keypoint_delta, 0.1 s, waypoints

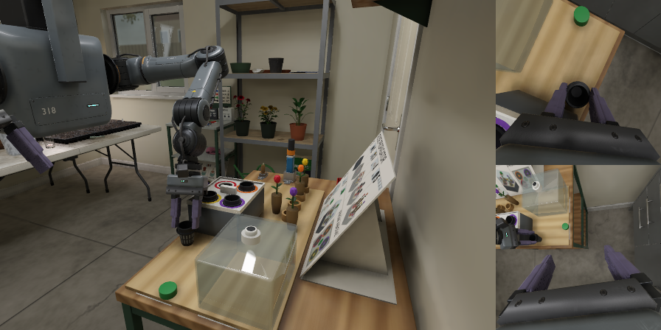R -351 149 379, 49 87 3, -22 15 -96, 94. L -161 365 622, -5 93 -37, -99 0 12, 42. Base. Camera 436, 0 32 95, 100 0 0

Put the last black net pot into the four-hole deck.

L500468501507500499491501501 B500500500
